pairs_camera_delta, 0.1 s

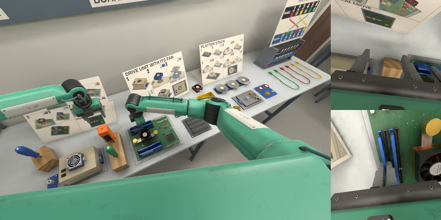R -151 88 778, -1 58 81, 43 74 -52, 5. L -371 42 687, -1 59 81, 90 -34 26, 70. Base. Camera 1580, 0 -59 -81

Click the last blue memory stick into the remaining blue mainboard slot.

R: position x=+1 y=-1 z=-2 rotation rx=+0.0 ry=+0.0 rz=+0.0 grip=+10 | L: position x=+0 y=+0 z=-1 rotation rx=+0.0 ry=-0.1 rz=+0.1 | base forward=+0 left=+0 turn_left=+0.0
